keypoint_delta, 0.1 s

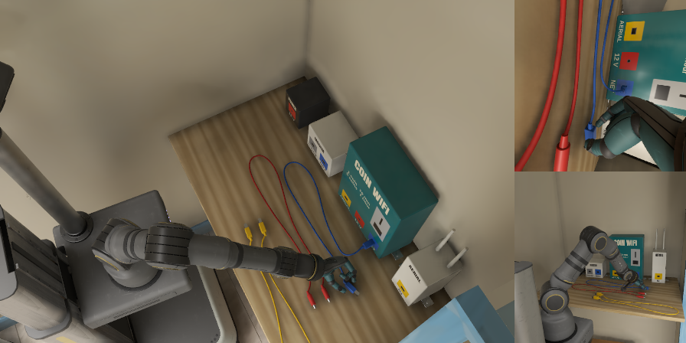R 178 1395 351, 51 68 -52, 72 0 70, 14, tips 13 20 105, 13 58 105, 6 37 62. Base. Camera 2254, -3 90 43, 100 4 0

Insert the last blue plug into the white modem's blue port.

R501506499503500504497500498t500500500i501500500m500500500
